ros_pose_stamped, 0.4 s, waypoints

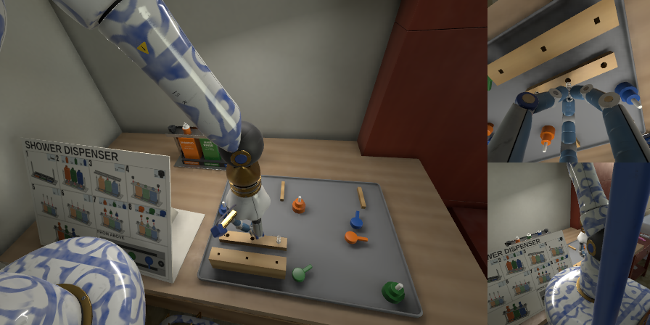R 347 -244 69, 0 0 -100, 82 58 0, 5, tips 0 -10 146, 10 6 147, -10 5 146. Base. Camera 77 -324 538, 71 21 -68, 20 -98 -9
pose: {position: {x: 0.3469, y: -0.2437, z: 0.0695}, orientation: {x: 0.461, y: 0.888, z: 0.002, w: 0.001}}
gripper: {position: 0.0054}
thumb: {thumb_x: 0.0000, thumb_y: -0.0097, thumb_z: 0.1465}
index: {index_x: 0.0096, index_y: 0.0055, index_z: 0.1465}
middle: {middle_x: -0.0099, middle_y: 0.0055, middle_z: 0.1465}
base: {forward: 0.0000, left: 0.0000, turn_left: 0.000}

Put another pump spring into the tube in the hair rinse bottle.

pose: {position: {x: 0.4128, y: -0.2305, z: 0.0990}, orientation: {x: 0.461, y: 0.887, z: 0.003, w: 0.006}}
gripper: {position: 0.0000}
thumb: {thumb_x: 0.0000, thumb_y: -0.0070, thumb_z: 0.1452}
index: {index_x: 0.0068, index_y: 0.0037, index_z: 0.1450}
middle: {middle_x: -0.0071, middle_y: 0.0037, middle_z: 0.1450}
base: {forward: -0.0001, left: 0.0001, turn_left: 0.000}
